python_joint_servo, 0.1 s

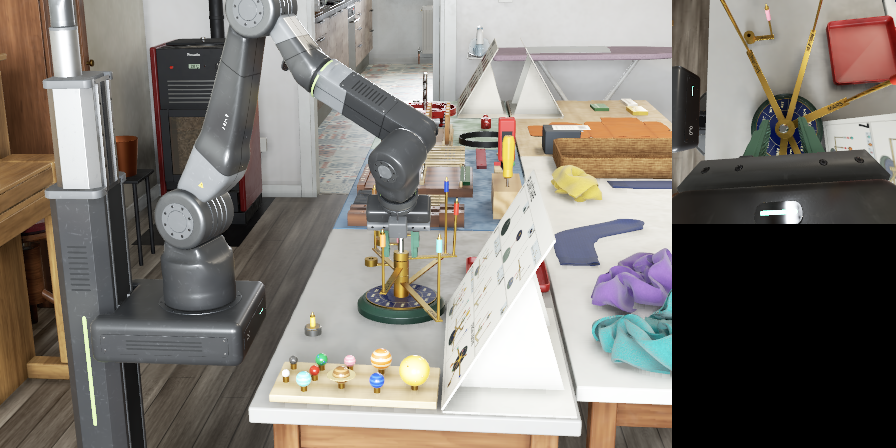R joints 19 30 88 29 74 60, 470 -88 895, 0 50 -87, 100 0 0, 40. Torso joints 354. Camera 566 -1750 1435, -12 95 -28, 99 12 -2
arm.servo_j([0.327, 0.526, 1.537, 0.514, 1.300, 1.050])
arm.gripper.move(0.040)
torso.move(0.354)

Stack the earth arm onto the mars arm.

arm.servo_j([0.325, 0.509, 1.525, 0.511, 1.324, 1.066])
